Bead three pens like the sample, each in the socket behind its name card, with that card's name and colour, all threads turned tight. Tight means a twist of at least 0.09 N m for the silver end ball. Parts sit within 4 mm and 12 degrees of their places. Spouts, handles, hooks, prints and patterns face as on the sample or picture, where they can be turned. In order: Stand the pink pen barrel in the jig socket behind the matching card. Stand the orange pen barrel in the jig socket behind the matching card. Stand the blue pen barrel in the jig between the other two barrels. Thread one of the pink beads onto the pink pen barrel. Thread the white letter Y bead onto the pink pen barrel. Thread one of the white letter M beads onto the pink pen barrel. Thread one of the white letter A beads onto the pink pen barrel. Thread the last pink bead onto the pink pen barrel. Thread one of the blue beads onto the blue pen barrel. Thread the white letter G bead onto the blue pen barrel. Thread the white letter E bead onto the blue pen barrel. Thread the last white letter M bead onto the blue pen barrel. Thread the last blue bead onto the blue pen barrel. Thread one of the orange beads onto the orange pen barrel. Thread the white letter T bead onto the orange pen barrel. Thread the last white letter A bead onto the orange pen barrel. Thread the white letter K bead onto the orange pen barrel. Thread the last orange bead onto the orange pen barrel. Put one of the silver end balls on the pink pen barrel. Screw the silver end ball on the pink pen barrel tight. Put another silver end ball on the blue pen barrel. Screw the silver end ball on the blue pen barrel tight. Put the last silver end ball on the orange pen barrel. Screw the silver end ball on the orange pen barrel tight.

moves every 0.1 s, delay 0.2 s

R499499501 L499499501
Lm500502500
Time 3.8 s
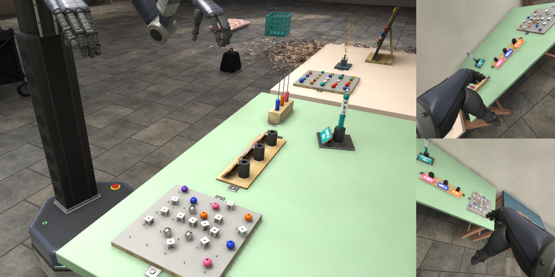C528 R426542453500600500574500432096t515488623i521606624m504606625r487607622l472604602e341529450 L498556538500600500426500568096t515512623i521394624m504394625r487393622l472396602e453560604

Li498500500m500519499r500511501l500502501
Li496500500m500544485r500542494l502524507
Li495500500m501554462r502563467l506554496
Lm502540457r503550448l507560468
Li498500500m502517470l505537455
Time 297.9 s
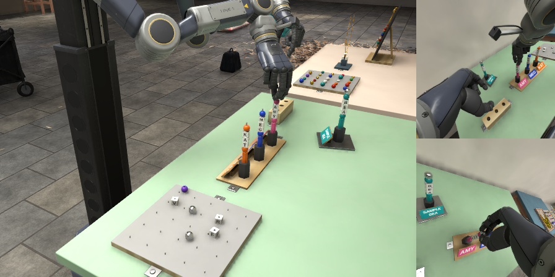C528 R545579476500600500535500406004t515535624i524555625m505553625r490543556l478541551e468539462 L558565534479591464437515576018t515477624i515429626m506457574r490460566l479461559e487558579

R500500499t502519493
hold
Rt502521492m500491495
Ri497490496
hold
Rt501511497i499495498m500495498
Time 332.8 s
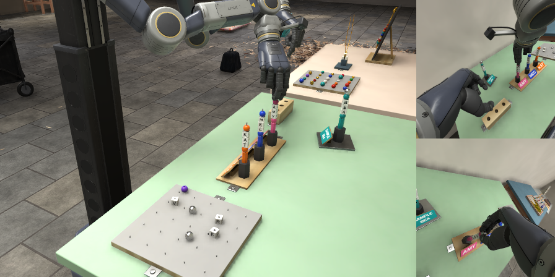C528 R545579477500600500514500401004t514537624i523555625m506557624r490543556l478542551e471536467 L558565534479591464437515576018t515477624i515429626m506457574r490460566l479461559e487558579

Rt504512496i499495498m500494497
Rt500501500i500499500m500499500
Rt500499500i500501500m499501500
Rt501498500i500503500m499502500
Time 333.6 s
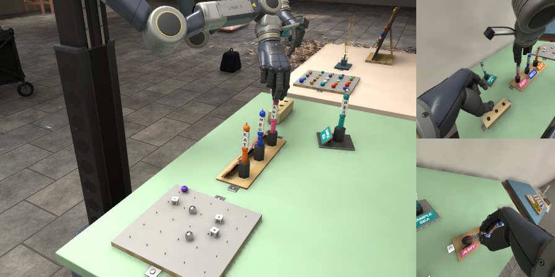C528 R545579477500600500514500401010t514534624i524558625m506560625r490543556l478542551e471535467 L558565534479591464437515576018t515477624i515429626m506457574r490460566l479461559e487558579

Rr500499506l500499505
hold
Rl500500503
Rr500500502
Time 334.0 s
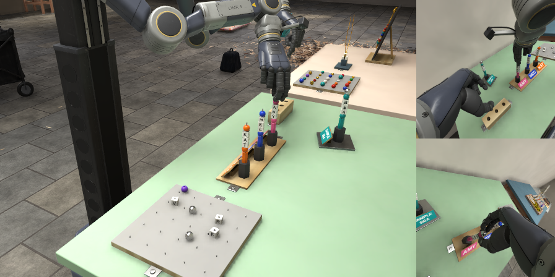C528 R545579477500600500514500401020t515529624i524564625m506565625r490541560l479539555e471535467 L558565534479591464437515576018t515477624i515429626m506457574r490460566l479461559e487558579

Rr500500502l501500502
hold
Rr500500502
R498499500500495500500
R498499499500485500500
R498500498500473500500e485512477
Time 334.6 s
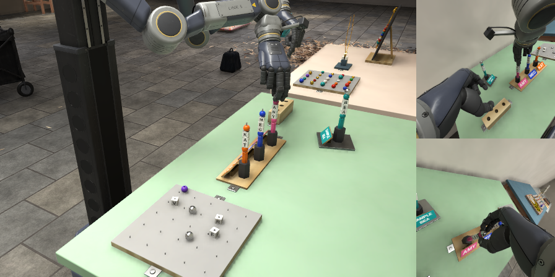C528 R545579477500600500514500401020t515529624i524564625m506564625r490541566l479539559e471535467 L558565534479591464437515576018t515477624i515429626m506457574r490460566l479461559e487558579

R497500499501463500500
R497500499501458500500
R498499499500456500500
R498499500500456500500
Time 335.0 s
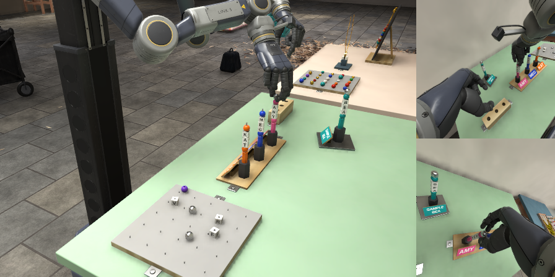C528 R545579476500600500549500413020t515529624i524564625m506564625r491541566l479539560e465541458 L558565534479591464437515576018t515477624i515429626m506457574r490460566l479461559e487558579

R498499500500456499500e476508474
R498499499500459499500
R498499498500466500500
R498499498500476500500
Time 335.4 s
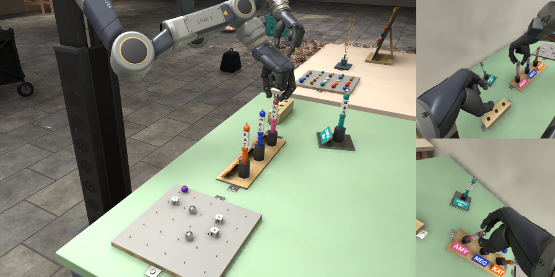C528 R544579476500600500595500469020t515529624i524564625m506564625r491541566l479539560e452547445 L558565534479591464437515576018t515477624i515429626m506457574r490460566l479461559e487558579

hold
hold
R499500500500500500500
hold
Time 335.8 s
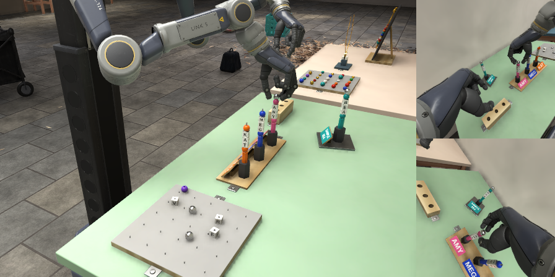C528 R544579476500600500600500497020t515529624i524564625m506564625r491541566l479539560e450547442 L558565533479591464437515576018t515477624i515429626m506457574r490460566l479461559e487558579

hold
hold
R499499500t500505500i500495500m500496500
R500499500500501500500
Rt500505500i500494500m500496500
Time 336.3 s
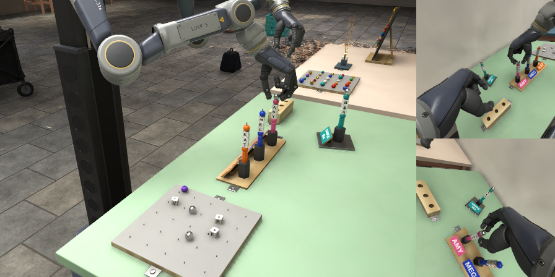C528 R544579476500600500600500497020t515529624i524564625m506564625r491541566l479539560e450547442 L558565534479591464437515576018t515477624i515429626m506457574r490460566l479461559e487558579

R499499500500501500500t500504500i500494500m500496500
R498499500500502500500t500504500i500494500m500496500
Rt500499500i499499499m500496500
R498500500500501500500i499500499m500495500
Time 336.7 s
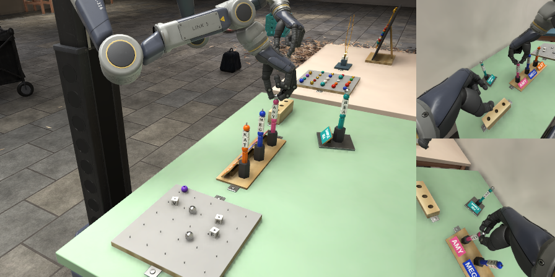C528 R544579476499600500600501495009t514534625i524558626m506558625r491541566l479539560e450546442 L558565534479591464437515576018t515477624i515429626m506457574r490460566l479461559e487558579

R498500500500501500500t501506499i499496499m500499500
R499499500500502500500t502516495i499491498m500497498r500500498l500500498
Rt502520494i498489497m500495497r500500497
R499499500500501499500m500494496l501500497
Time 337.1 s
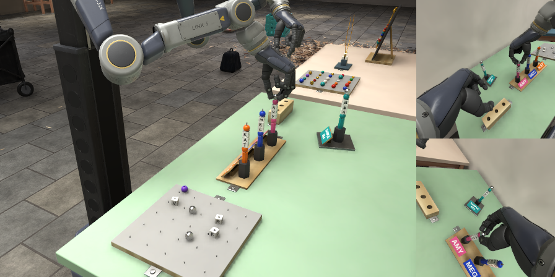C528 R544579476499600500600501493007t514534625i524557626m506556626r491541566l479539559e450547442 L558565534479591464437515576018t515477624i515429626m506457574r490460566l479461559e487558579

R498499500500503499500m500493496r499500497
R498499500500509500500r499500497l501500498
R499499500500515500500t503516494r500500497l500500498
R499499500500518500500
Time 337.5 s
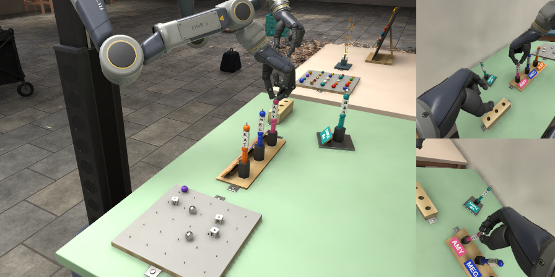C528 R544579476500600500599500488005t514536624i524556626m506556625r490540563l479539556e450547443 L558565534479591464437515576018t515477624i515429626m506457574r490460566l479461559e487558579

R499499500500518500500r500500497l500500498
R499499500500518500500
R499499500500519500500t506517495r500501497l500501498e512495507
R499499500500519500500
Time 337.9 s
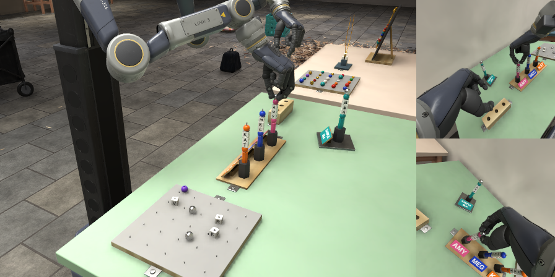C528 R544579476500600500593500463005t511536624i524555626m506557625r490540559l479540554e453547447 L558565534479591464437515576018t515477624i515429626m506457574r490460566l479461559e487558579

R499499500500519500500t508517495l500501498
R499499500500519500500m499492496r499501499
R499499500500518500500
R499499500500518500500
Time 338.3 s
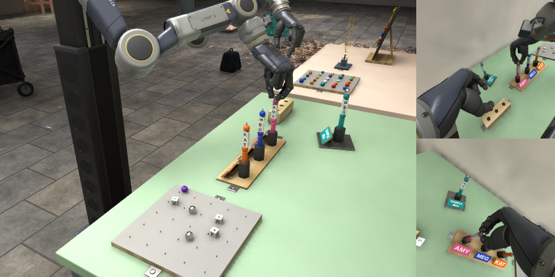C528 R544579476500600501579501438005t511536624i524554626m507557625r490541557l478541552e457545451 L558565534479591464437515576018t515477624i515429626m506457574r490460566l479461559e487558579

R499499500499518500500t509517494m500491496r500501499l500501500
R499499500499519500500t511519493i498492497m500489495
R499499500500519500500t512522491i498492496m499488494r500501499
R499499500500519500500t512523490i498491496m498486493
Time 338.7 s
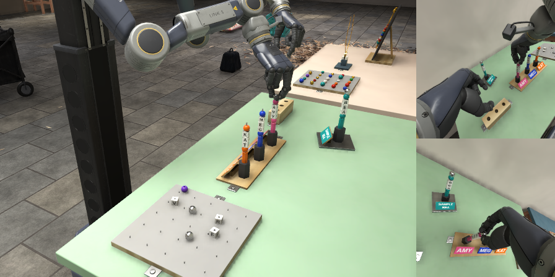C528 R544579477500600500559500419004t510537624i524553625m507558625r490542556l478541551e462543456 L558565534479591464437515576018t515477624i515429626m506457574r490460566l479461559e487558579

R499499500500517500500t513523491
R499499500500511500500t514522491
Rt508521492i497491496m501490495
hold
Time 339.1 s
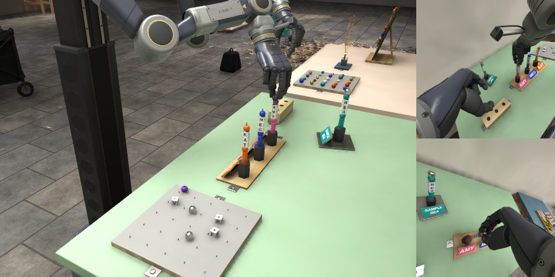C528 R544579477500600500536500407000t509539623i525552625m504556625r490543556l478542551e467540462 L558565534479591464437515576018t515477624i515429626m506457574r490460566l479461559e487558579

hold
Rt509517494i497493497m500491496r500500501
Rt508506498i498500499m500497498r500498503l500500502
Rt507493501i500508500m500504500r500498505l501497505
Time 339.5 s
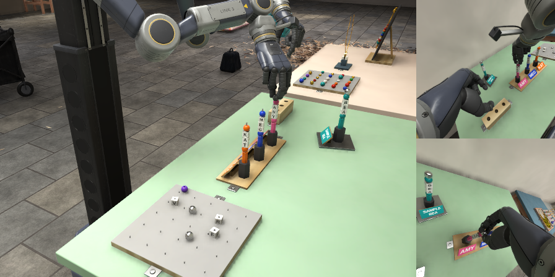C528 R545579477500600500535500406000t508540623i525552625m506558625r490543556l478542551e468539463 L558565533479591464437515576018t515477624i515429626m506457574r490460566l479461559e487558579

Rt507489502i499512501m501506500r500498508l501497506
Rt507489502i499512501m501506500l501498506
Rt502494501i499510501r500500504
Ri500503500m500501500r500500502
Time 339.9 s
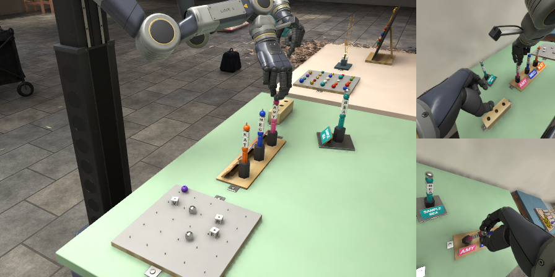C528 R545579477500600500535500406015t514532624i524561625m506564625r490540563l479539557e468539463 L558565534479591464437515576018t515477624i515429626m506457574r490460566l479461559e487558579

Ri500499500
Rm500499500
Rt500501500
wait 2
R498499499500489500500
